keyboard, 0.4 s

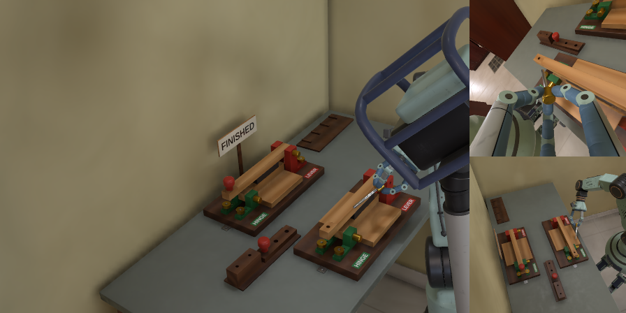R 318 950 1330, -74 59 -31, 32 72 62, 15, tips 0 -15 145, 14 8 146, -13 8 145. Base. Camera 1150, -5 52 85, 100 9 0

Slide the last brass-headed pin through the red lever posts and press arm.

> d74 f12 w22 k2 e34 j12
